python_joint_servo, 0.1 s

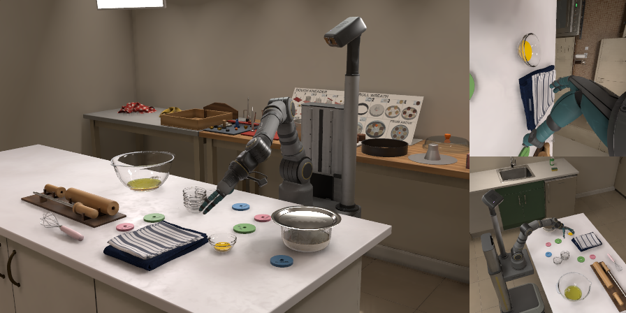R joints 4 18 25 94 -63 44 25, 582 45 95, 16 -61 -77, 96 28 -2, 81, tips 13 -16 100, 18 95 101, 3 95 102. Torso joints 467. Base. Camera 1689 1072 614, -74 -63 -24, -64 77 -2
arm.servo_j([0.067, 0.317, 0.436, 1.642, -1.096, 0.777, 0.432])
arm.gripper.move(0.081)
arm.move_thumb(0.013, -0.016, 0.100)
arm.move_index(0.018, 0.095, 0.101)
arm.move_middle(0.003, 0.095, 0.102)
torso.move(0.467)
base.move(0.000, 0.000, 0.000)

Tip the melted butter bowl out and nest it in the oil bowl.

arm.servo_j([0.067, 0.401, 0.491, 1.541, -1.053, 0.670, 0.260])
arm.move_thumb(0.013, -0.017, 0.100)
arm.move_index(0.018, 0.095, 0.100)
